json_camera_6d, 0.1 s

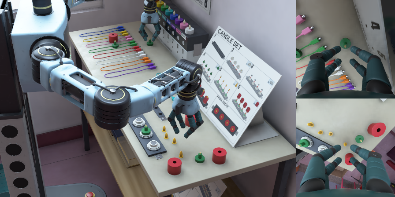R 121 102 1468, 0 83 56, 80 33 -50, 20, tips 18 -18 131, 19 19 131, -19 18 131, -19 -18 131. L 8 -303 2175, 0 83 56, 100 5 -7, 21, tips 19 19 131, 19 -19 131, -19 -19 131, -19 18 131. Base. Camera 1015, 0 -83 -56
{"right": {"position": [0.121, 0.102, 1.468], "rotation": [0.601, -0.445, 0.664, 0.799, 0.334, -0.500], "gripper": 0.020, "thumb": [0.018, -0.018, 0.131], "index": [0.019, 0.019, 0.131], "middle": [-0.019, 0.018, 0.131], "ring": [-0.019, -0.018, 0.131]}, "left": {"position": [0.008, -0.303, 2.175], "rotation": [0.092, -0.559, 0.824, 0.996, 0.053, -0.075], "gripper": 0.021, "thumb": [0.019, 0.019, 0.131], "index": [0.019, -0.019, 0.131], "middle": [-0.019, -0.019, 0.131], "ring": [-0.019, 0.018, 0.131]}, "base": [0.000, 0.000, 0.000]}

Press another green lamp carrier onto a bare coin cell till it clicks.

{"right": {"position": [0.122, 0.102, 1.468], "rotation": [0.601, -0.446, 0.663, 0.799, 0.334, -0.500], "gripper": 0.020, "thumb": [0.018, -0.018, 0.131], "index": [0.019, 0.019, 0.131], "middle": [-0.019, 0.018, 0.131], "ring": [-0.019, -0.018, 0.131]}, "left": {"position": [0.008, -0.285, 2.187], "rotation": [0.092, -0.559, 0.824, 0.996, 0.054, -0.075], "gripper": 0.021, "thumb": [0.019, 0.019, 0.132], "index": [0.019, -0.018, 0.131], "middle": [-0.019, -0.019, 0.131], "ring": [-0.019, 0.019, 0.131]}, "base": [0.000, 0.000, 0.000]}
